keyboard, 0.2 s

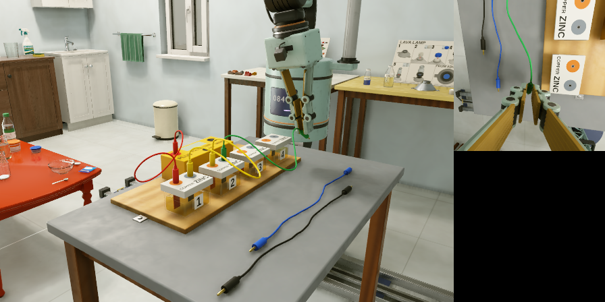R 208 266 998, 20 98 1, -73 14 67, 11. Camera 388, 0 32 95, 100 0 0

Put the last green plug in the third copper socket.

> a27 r14 s13 k6 q2 j5 x11
